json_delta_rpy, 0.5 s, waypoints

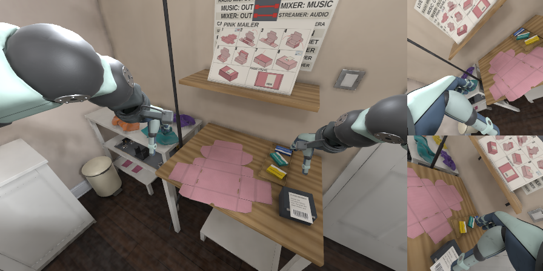R 510 -232 1127, 0 0 -100, 100 0 0, 81, tips 13 -10 103, 18 89 104, 3 90 105, -11 90 102. L 439 165 1218, 0 0 -100, -100 0 0, 81, tips 13 10 103, 18 -89 104, 3 -89 105, -11 -90 102. Base. Head 8 36. Camera 137 10 1464, 80 11 -59, 13 -99 0

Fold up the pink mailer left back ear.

{"right": {"position": {"x": 1.2, "y": 0.3, "z": -0.5}}, "left": {"position": {"x": 1.3, "y": 0.3, "z": -0.4}}, "base": {"forward": 65.0, "left": 128.3, "turn_left": -11.4}}
